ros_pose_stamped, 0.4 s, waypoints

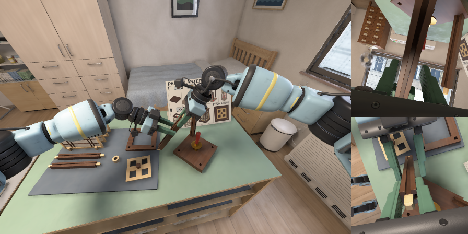R 516 -29 258, -1 49 -87, 100 -2 -3, 22. L 519 2 217, -4 -88 -48, 100 -3 -2, 36. Base. Camera 147 -2 607, 75 -2 -66, -2 -100 0
right_pose: {position: {x: 0.5164, y: -0.0286, z: 0.2581}, orientation: {x: -0.695, y: -0.673, z: -0.171, w: 0.187}}
right_gripper: {position: 0.0215}
left_pose: {position: {x: 0.5187, y: 0.0021, z: 0.2171}, orientation: {x: 0.613, y: 0.603, z: -0.374, w: 0.349}}
left_gripper: {position: 0.0362}
base: {forward: 0.0000, left: 0.0000, turn_left: 0.000}

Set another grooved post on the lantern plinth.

right_pose: {position: {x: 0.5161, y: -0.0307, z: 0.2593}, orientation: {x: -0.692, y: -0.677, z: -0.171, w: 0.185}}
right_gripper: {position: 0.0009}
left_pose: {position: {x: 0.5187, y: 0.0128, z: 0.2216}, orientation: {x: 0.613, y: 0.604, z: -0.373, w: 0.347}}
base: {forward: 0.0000, left: 0.0001, turn_left: 0.000}
